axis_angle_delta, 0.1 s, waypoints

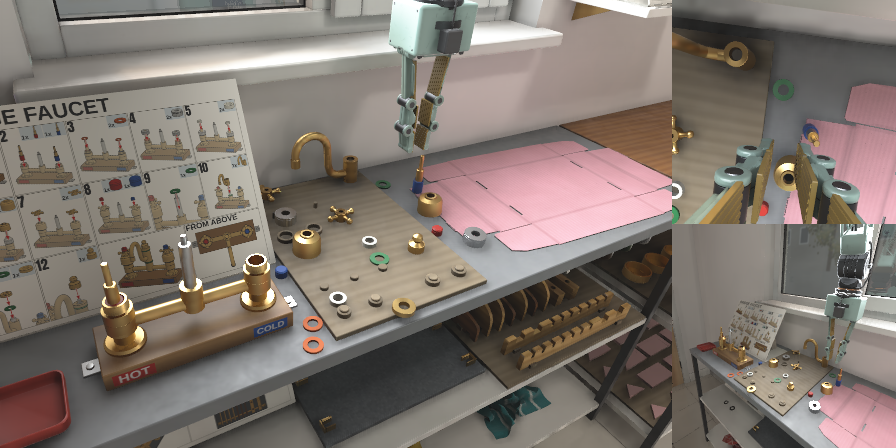R 792 49 918, -1 1 -100, 0 -100 -1, 24. Camera 109 617 1303, 71 -42 -56, -48 -87 5

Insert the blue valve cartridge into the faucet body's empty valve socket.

position: 1.1 -3.4 -2.5; rotation: -0.88 -0.46 -0.12 0.9
